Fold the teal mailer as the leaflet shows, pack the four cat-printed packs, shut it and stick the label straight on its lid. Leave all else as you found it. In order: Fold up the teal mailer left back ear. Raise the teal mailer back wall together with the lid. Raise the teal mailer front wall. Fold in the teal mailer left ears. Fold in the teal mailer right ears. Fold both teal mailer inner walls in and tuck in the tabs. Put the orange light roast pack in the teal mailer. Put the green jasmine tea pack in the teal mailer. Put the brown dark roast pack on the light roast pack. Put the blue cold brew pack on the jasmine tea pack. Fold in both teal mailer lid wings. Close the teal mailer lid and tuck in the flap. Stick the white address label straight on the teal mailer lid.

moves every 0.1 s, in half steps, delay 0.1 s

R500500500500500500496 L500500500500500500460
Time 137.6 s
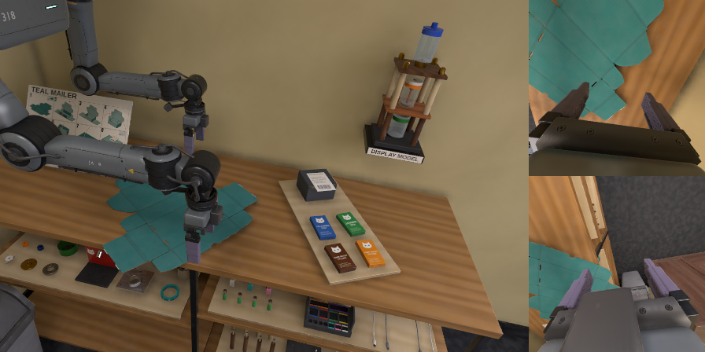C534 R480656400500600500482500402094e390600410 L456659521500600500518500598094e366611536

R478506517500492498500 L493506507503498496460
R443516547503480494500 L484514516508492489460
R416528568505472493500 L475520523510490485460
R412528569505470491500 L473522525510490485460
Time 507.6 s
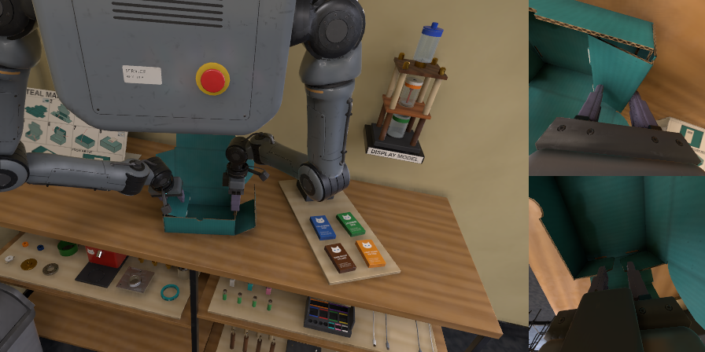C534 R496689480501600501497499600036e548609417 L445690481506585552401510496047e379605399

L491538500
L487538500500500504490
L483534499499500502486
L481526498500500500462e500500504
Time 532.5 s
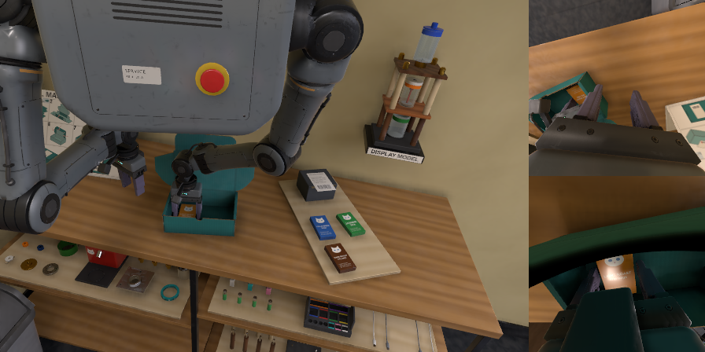C534 R456704478500600500600500503067e521606435 L418669465500600509416495555050e405608372

R500444500
R503422499500500500510
R513404500
R535402501
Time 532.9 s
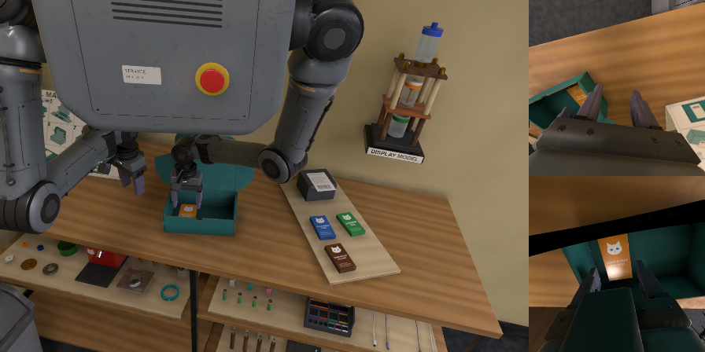C534 R456690478500600500600500503067e525608430 L418669465500600509416495555050e405608372

R573432503498496499500
R607468502498492499500
R623490502500490500500
R623500502500492500500e539502454
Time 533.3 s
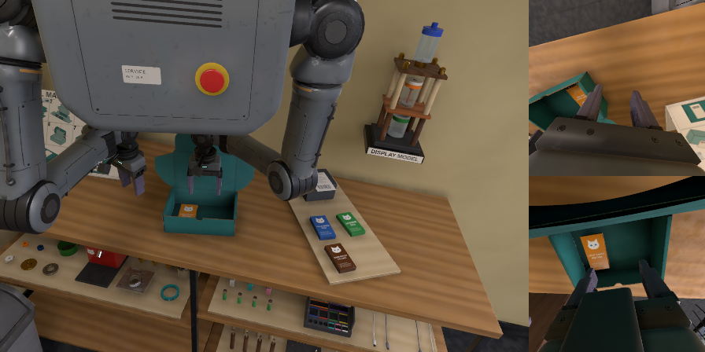C534 R474677479499600500600501507077e530611416 L418669465500600509416495555050e405608372

R623504502499492497500
R621504501499492497500
R621504501500492500500
R621504501500492500500
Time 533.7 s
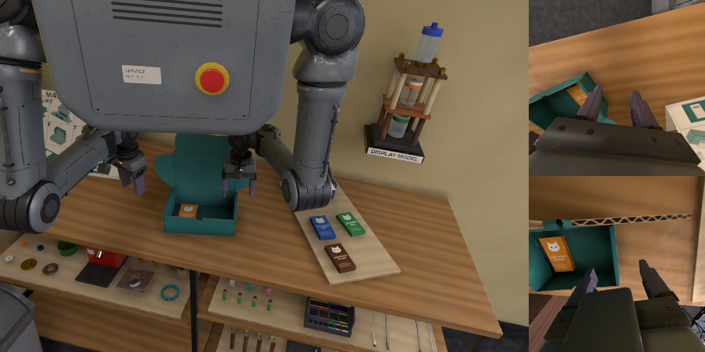C534 R501677479500600500599500513077e537611406 L418669465500600509416495555050e405608372

R623504502501492498500
R620502503501492498500
R622502504498492499500e500500496
R620504503498492499500e494500499
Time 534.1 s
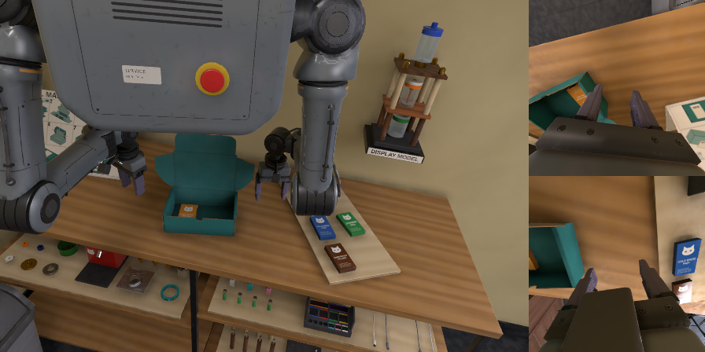C534 R528678480500600500598500519077e540610401 L418669465500600509416495555050e405608372

R618504502500492500500e498502504
R620502503501492498500e505502513
R622502504501494498500e512500521
R622502504501494498500e525498527
